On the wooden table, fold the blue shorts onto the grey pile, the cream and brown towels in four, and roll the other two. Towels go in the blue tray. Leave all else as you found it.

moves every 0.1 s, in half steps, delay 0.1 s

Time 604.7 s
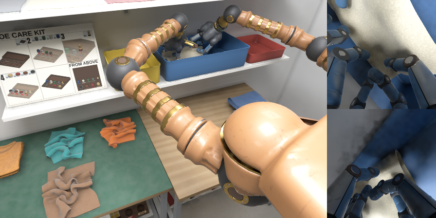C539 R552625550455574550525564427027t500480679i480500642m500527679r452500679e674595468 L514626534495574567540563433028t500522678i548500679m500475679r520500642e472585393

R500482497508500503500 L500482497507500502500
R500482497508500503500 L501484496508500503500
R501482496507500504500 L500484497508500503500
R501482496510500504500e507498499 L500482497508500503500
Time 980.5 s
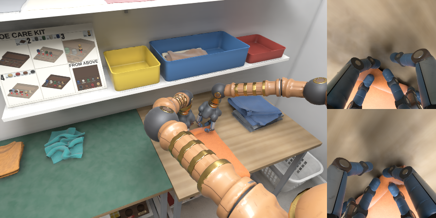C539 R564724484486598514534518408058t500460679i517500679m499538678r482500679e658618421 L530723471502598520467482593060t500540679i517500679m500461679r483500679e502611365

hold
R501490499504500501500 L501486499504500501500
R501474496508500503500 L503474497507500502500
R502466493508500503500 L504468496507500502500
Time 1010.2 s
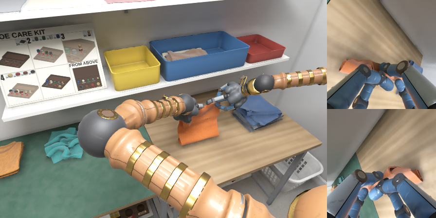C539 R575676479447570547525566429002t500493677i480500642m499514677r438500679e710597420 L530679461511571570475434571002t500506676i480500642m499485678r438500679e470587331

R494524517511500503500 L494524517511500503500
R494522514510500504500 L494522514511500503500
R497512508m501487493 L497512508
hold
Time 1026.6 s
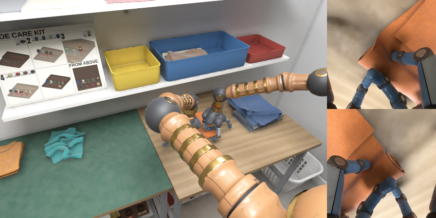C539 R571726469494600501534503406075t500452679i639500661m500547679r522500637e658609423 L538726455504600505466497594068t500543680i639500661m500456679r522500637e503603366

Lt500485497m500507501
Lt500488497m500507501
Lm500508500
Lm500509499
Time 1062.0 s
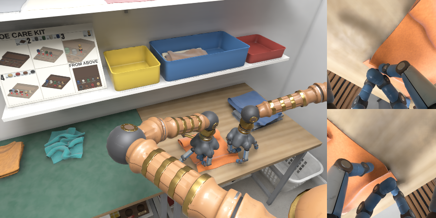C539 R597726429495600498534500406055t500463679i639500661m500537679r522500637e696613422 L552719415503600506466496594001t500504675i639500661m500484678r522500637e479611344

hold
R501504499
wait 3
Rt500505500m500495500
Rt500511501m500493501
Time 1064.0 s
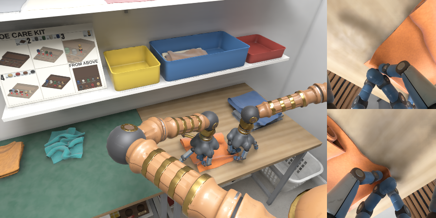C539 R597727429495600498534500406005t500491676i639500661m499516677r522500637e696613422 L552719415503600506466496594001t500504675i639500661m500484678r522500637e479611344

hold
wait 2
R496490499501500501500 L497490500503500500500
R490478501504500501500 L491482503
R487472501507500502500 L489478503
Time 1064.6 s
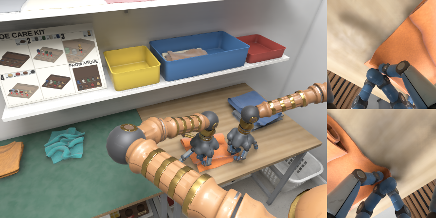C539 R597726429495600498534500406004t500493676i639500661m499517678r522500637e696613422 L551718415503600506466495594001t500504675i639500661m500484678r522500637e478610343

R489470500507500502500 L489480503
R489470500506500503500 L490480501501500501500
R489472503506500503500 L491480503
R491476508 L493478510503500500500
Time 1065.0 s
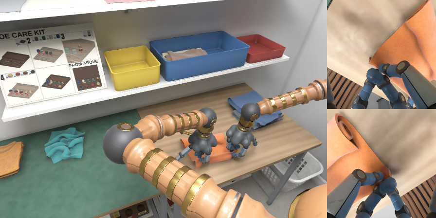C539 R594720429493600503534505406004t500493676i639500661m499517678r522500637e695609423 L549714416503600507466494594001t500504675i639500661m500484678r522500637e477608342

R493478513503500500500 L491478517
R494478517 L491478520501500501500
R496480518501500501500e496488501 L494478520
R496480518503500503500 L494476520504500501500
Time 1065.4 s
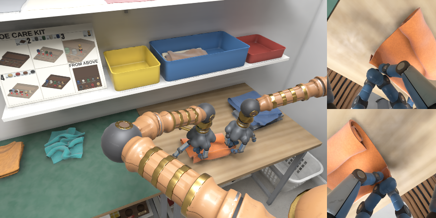C539 R592715433493600505534507406004t500493676i639500661m499517678r522500637e694607423 L547709419502600509466493594001t500504675i639500661m500484678r522500637e476606342

R494478517 L494476520
R494478517503500500500 L493478518
R493480518503500500500 L494480520501500501500
R493484518503500500500 L493484524504500501500e510490513
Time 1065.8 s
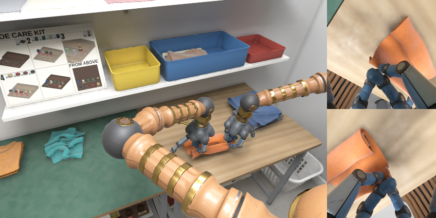C539 R591710437492599507534509406004t500493676i639500661m499517678r522500637e694604423 L545705424502599510466491594001t500504675i639500661m500484678r522500637e477603343

R493488521504500501500e490498501 L491488525
R493488524e489496506 L490488527
R493486524e490496501 L490488527503500500500
R491490523503500500500 L491492525504500501500
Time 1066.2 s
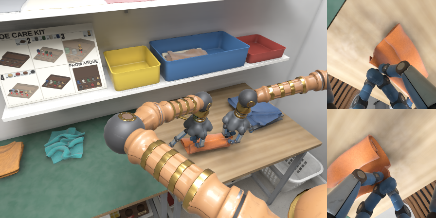C539 R589707442491599509534511407004t500494676i639500661m499517678r522500637e692602423 L543702430501599512466489594001t500504675i639500661m500484678r522500637e479601345

R491488523504500501500 L491490525
R493488521 L491490525
R494488520 L490490524504500501500
R497494511503500500500 L494494514
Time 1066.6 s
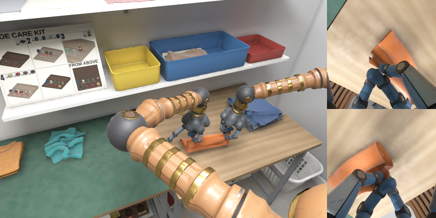C539 R587705448491599510534513407004t500494676i639500661m499517678r522500637e691602424 L541700437501599513466488593001t500504675i639500661m500484678r522500637e480601346

hold
R500498497501500501500
hold
R501498499
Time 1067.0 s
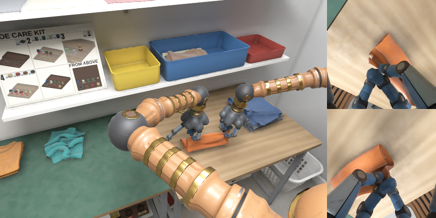C539 R586704450491599511534514407004t500494675i639500661m499517678r522500637e690601424 L540699439500599515467486593001t500504674i639500661m500484678r522500637e480601347

hold
hold
hold
hold
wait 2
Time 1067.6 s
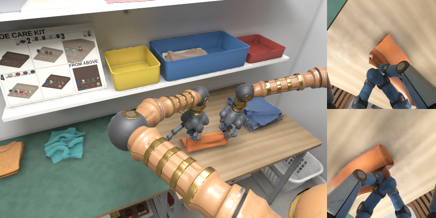C539 R586704450490599511534514407003t500495675i639500661m499518678r522500637e691602424 L540699439500599515467486593001t500504674i639500661m500484678r522500637e480601347

hold
hold
hold
hold
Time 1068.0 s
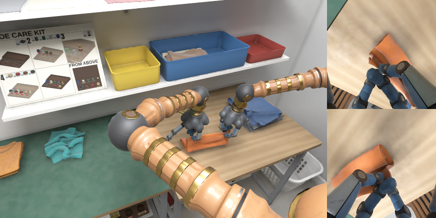C539 R586704450490599511534514407003t500495675i639500661m499518678r522500637e691602424 L540699439500599515467486593001t500504674i639500661m500484678r522500637e480601347

hold
hold
hold
hold
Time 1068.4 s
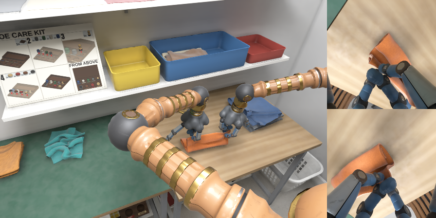C539 R586704450490599511534514407003t500496675i639500661m499518678r522500637e691602424 L540699439500599515467486593001t500504674i639500661m500484678r522500637e480601347

hold
Rm501486493
hold
hold
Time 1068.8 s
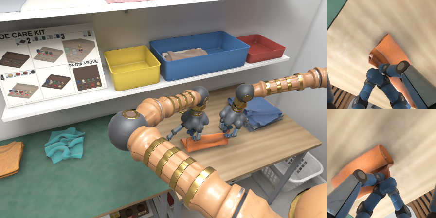C539 R586704450490599511534514407003t500496674i639500661m499519679r522500637e690602424 L540699439500599515467486593001t500504674i639500661m500484678r522500637e480601347

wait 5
R500490503 L498490507
R498482510503500500500 L498482516501500501500
R498480513504500501500 L498480518504500501500
R497482511506500503500 L498484518506500503500
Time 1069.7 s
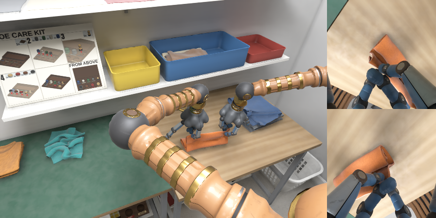C539 R586702451490599513534515407003t500496674i639500661m499519679r522500637e690601424 L539697441500599516467485593001t500504674i639500661m500484678r522500637e481600347

R496492513506500503500 L496494518506500503500
R496500516506500503500e490500501 L494502520506500503500
R494506517507500502500 L491508520507500502500
R493504518 L490508521507500502500
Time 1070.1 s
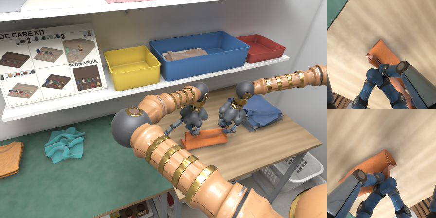C539 R585701455488598517533520408003t500496674i639500661m499519679r522500637e690599424 L538697446498598520467481592000t500504674i639500661m500484678r522500637e482600349

R493504518504500501500 L491506523
R494504517506500503500 L494506523506500503500
R494506517507500502500 L493506521508500503500
R494506517507500502500 L494508520507500502500e511506511
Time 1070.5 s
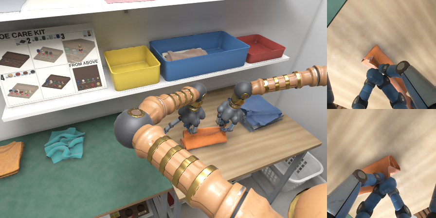C539 R583703460487597520533523408003t500496674i639500661m499519679r522500637e689600424 L536699452497597524467477592000t500504674i639500661m499484678r522500637e484602350

R494508514506500503500 L493512518504500501500
R496512516506500503500 L493516518506500503500
R496514516506500503500 L494520517
R496514513506500503500 L494520517506500500500
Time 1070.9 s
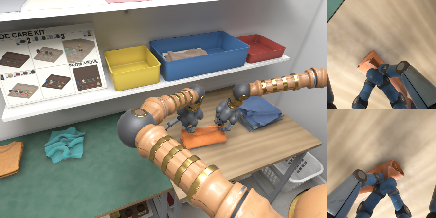C539 R581705464486596524533527409003t500496674i639500661m499519679r522500637e688603424 L534702457495596527468473591000t500503674i639500661m499484678r522500637e485603352

R494514514 L494520517507500502500
R494514514504500501500e482510501 L493518515506500503500
R496514513507500502500 L494518517504500501500
R496514513 L494520517504500501500
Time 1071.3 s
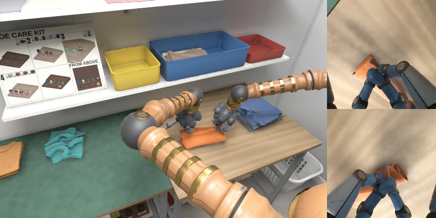C539 R580709468485595527533530410003t500496674i639500661m499519679r522500637e686605424 L532707461495595530468470590000t500503674i639500661m499484678r522500637e487607353

R497518511504500501500 L494524514504500501500
R497520511 L496526513504500501500
R496522510 L497528511504500501500
R497520508504500501500 L497526508
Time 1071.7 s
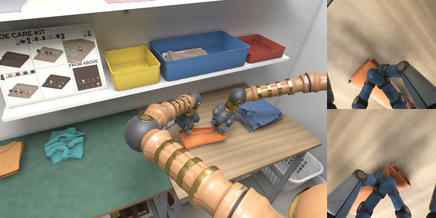C539 R579714471484594529532533411003t500496674i639500661m499519679r522500637e684608424 L531713465494594532468467589000t500503674i639500661m499484678r522500637e489611354

R499510504 L497514506
hold
hold
hold
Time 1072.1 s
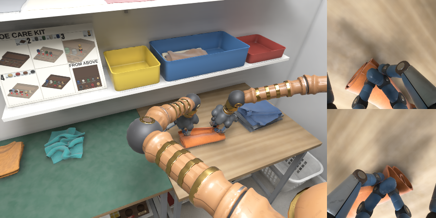C539 R578716472484594530532534412003t500496674i639500661m499519679r522500637e683610424 L531716466494594533469467589000t500503674i639500661m499484678r522500637e490614355

hold
hold
Lt500509500m501506500
hold
Lt500509500m501504500
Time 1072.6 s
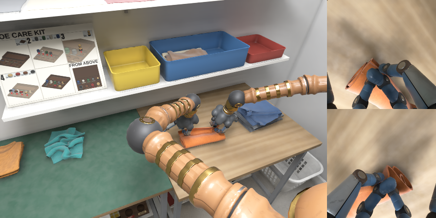C539 R578716472484594531532534412003t500496674i639500661m499519679r522500637e683610424 L531716466494594533469467589002t500507674i639500661m499486678r522500637e490614355

Lt500510499m500500501
Lt500510499
Lt500512501
Lt500516503
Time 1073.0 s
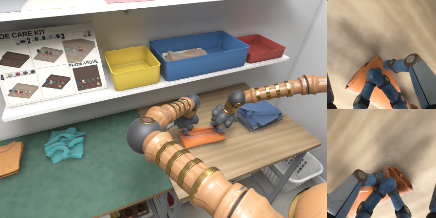C539 R578716472484594531532534412003t500496674i639500661m499519679r522500637e683610424 L531716466494594533469467589013t500520673i639500661m500488679r522500637e490614355

Lt500518504
Lt500518503
Lt500519503
Lt500519502
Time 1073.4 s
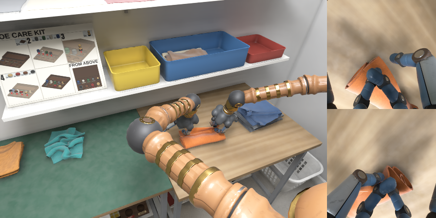C539 R578716472484594531532534412003t500496674i639500661m499519679r522500637e683610424 L531716466494594533469467589035t500541677i639500661m500487679r522500637e490614355

Lt500515501
Rt500494499m501493499 Lt500509500
Rt500491500
Rt500491500m501494500
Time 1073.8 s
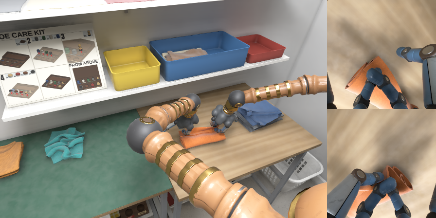C539 R578716472484594531532534412005t500492674i639500661m499517679r522500637e683610424 L531716466494594533469467589052t500559679i639500661m500487679r522500637e490614355

Rt500491499
Rt500490499
Rt500488500
Rt500485503
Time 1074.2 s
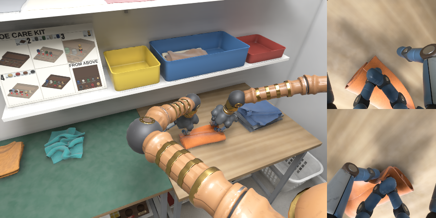C539 R578716472484594531532534412013t500480674i639500661m500513679r522500637e683610424 L531716466494594533469467589053t500560679i639500661m500487679r522500637e490614355

Rt500482504
Rt500481504
Rt500482503
Rt500482501
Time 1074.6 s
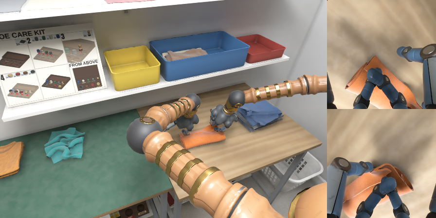C539 R578716472484594531532534412035t500458678i639500661m500512679r522500637e683610424 L531716466494594533469467589053t500560679i639500661m500487679r522500637e490614355

Rt500485500
hold
Rt500496500
R498496507 L499496504503500500500
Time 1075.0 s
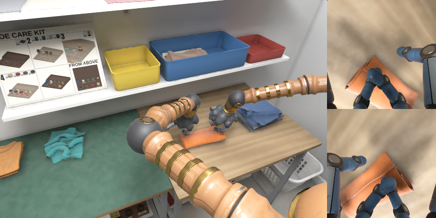C539 R578716472484594531532534412052t500441679i639500661m500512679r522500637e683610424 L531716466494594533469467589053t500560679i639500661m500487679r522500637e490614355

R493496518501500501500 L496494513504500501500
R490496524504500501500 L494494517504498501500
R490494524504500501500 L494494517504500501500
R493486518504500501500 L496488510
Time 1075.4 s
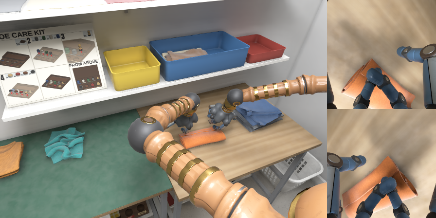C539 R577715477483593532532536412052t500440679i639500661m500512679r522500637e682611424 L529715470493593536468464588053t500560679i639500661m500487679r522500637e491614356

R496480507 L500480503e506490506
R499476501e493490501 L500476500
R501476501e493486501 L500476500
R500484503e494498500 L500482500
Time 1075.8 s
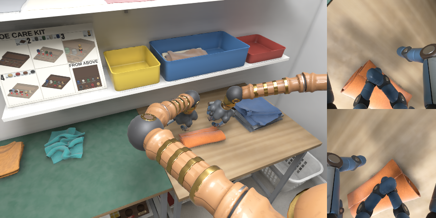C539 R576711479483593533532537413052t500440679i639500661m500512679r522500637e681609424 L529711471493593536469463588053t500560679i639500661m500487679r522500637e491612356

Re492506500
hold
hold
Lt500493500m500493501
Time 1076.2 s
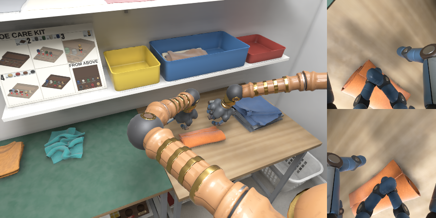C539 R575710480483593533532537413052t500440679i639500661m500512679r522500637e681607424 L529710471493593536469463588053t500560679i639500661m500487679r522500637e491611356

Lt500485501
Lt500485501m500493500
Lt500484500m500493500
Lm500493500
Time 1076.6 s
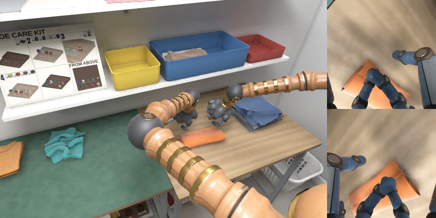C539 R576710479483593533532537413052t500440679i639500661m500512679r522500637e681607424 L529710471493593536469463588045t500545680i639500661m500481679r522500637e491611356

Lm500493500
Lm500493500
Lm500493500
Lm500493499
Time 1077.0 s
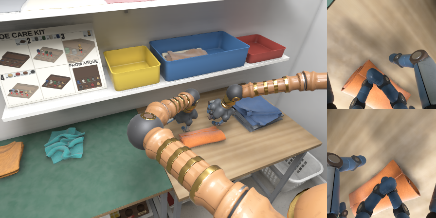C539 R576710480483593533532537413052t500440679i639500661m500512679r522500637e681607424 L529710471493593536469463588045t500537679i639500661m500473679r522500637e491611356

Lm500493499
Lm500493500
hold
Rt500514500m500507501
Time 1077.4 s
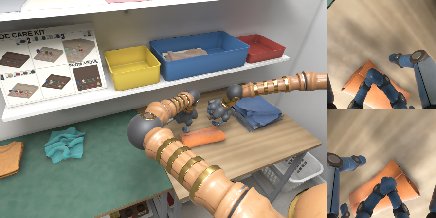C539 R576710480483593533532537413052t500440679i639500661m500512679r522500637e681607424 L529710471493593536469463588053t500537679i639500661m500465679r522500637e491611356

Rt500514501
Rt500515501m500507501
Rt500512500m500507500
Rm500507500
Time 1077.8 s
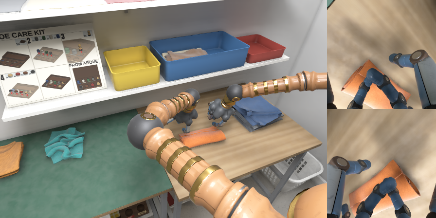C539 R576710480483593533532537413043t500456680i639500661m500519680r522500637e681607424 L529710471493593536469463588054t500537679i639500661m500463679r522500637e491611356

Rm500507500
Rm500507500
Rm500507500
Rm500507500
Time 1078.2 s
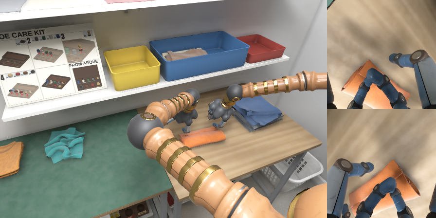C539 R576710480483593533532537413045t500463679i639500661m500527680r522500637e681607424 L529710471493593536469463588054t500537679i639500661m500463679r522500637e491611356

Rm500507499
Rm500507499
hold
hold
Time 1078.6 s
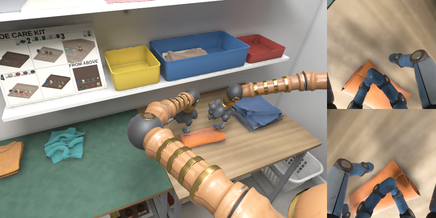C539 R576710480483593533532537413053t500462679i639500661m500535679r522500637e681607424 L529710471493593536469463588054t500537679i639500661m500463679r522500637e491611356

R502500482493500498500 L512500480496500499500
R503502466489500497500 L523504464490500496500
R505504462487500496500 L526504458487498496500
R503506463487500496500 L526504458487500496500
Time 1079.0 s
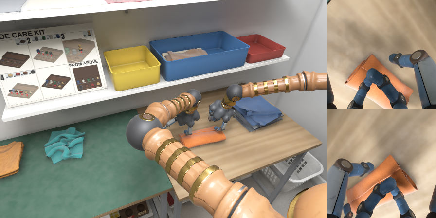C539 R576711475484595528532532411055t500462679i639500661m500537679r522500637e681608424 L532711466494595532468468589054t500537679i639500661m500463679r522500637e490611355

R503506463487500496500 L526504461487500496500e506502503
R502506462487500496500 L525506459486500497500e507502504
R503504463487500496500 L526506461486500494500e508506509
R503504463486500494500e486508500 L525506459486500494500
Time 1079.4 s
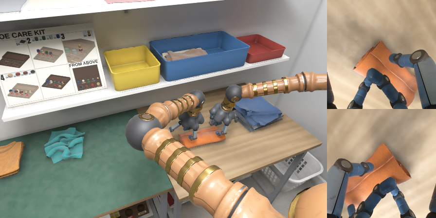C539 R577713466487597519533522408055t500462679i639500661m500537679r522500637e680608424 L538713457497597522467478592054t500537679i639500661m500463679r522500637e490611355

R503504463486500494500 L525502459487500496500
R503504466487500496500 L523502461487500496500
R502504479 L514504475
hold
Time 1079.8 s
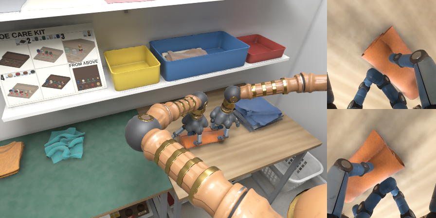C539 R577714459491599510534512407055t500463679i639500661m500537679r522500637e679610424 L543714449501599514466487593054t500537679i639500661m500463679r522500637e489611355

R500498497 L501498499
hold
hold
R501498499
R503504497 L501504496
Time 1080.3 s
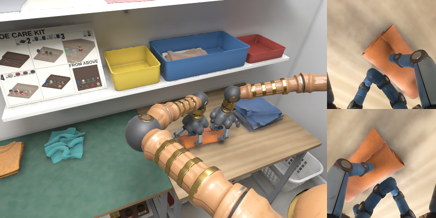C539 R577714459491599509534512407055t500463679i639500661m500537679r522500637e679610424 L543714448501599513466488593054t500537679i639500661m500463679r522500637e489611355

R503514494 L503516494
R503522492 L503524494
R503524492 L501524496
R502524493 L501522496
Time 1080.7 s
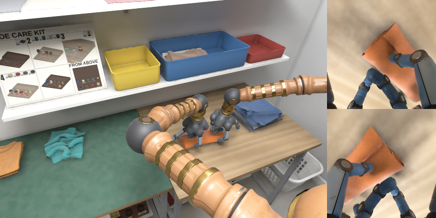C539 R578718458491599509534512407055t500463679i639500661m500537679r522500637e679612424 L544718448501599513466488593054t500537679i639500661m500463679r522500637e490614355

R501524496e487514498 L501522496
R503522497 L500522497500500500500
R501522499 L499522499
R500518497 L500518497
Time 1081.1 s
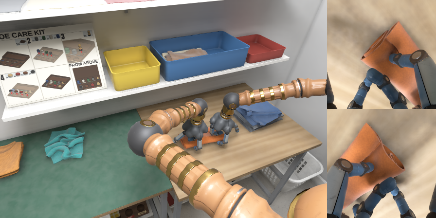C539 R578724457491599509534512407055t500463679i639500661m500537679r522500637e678614424 L544723447501599513466488593054t500537679i639500661m500463679r522500637e490617355

Lt500501500
hold
hold
hold
hold
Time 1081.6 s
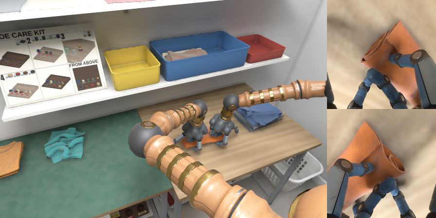C539 R578725457491599510534513407054t500463679i639500661m500537679r522500637e678616424 L544725448501599514466488593054t500536678i639500661m500463679r522500637e491618355

Lt500491500m500507500
Lt500491502m500507501
Lt500490502m500507501
Lt500490501m500507500
L501504496t500490501m500507500
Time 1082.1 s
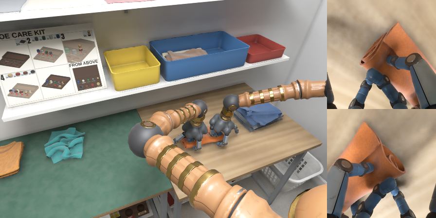C539 R578725457491599510534513407054t500463679i639500661m500537679r522500637e678616424 L543724448501599514466487593039t500528681i639500661m500470680r522500637e491618355

Lt500488499m500507500
Lt500488497m500507500
Lm500507500
Lt500492497
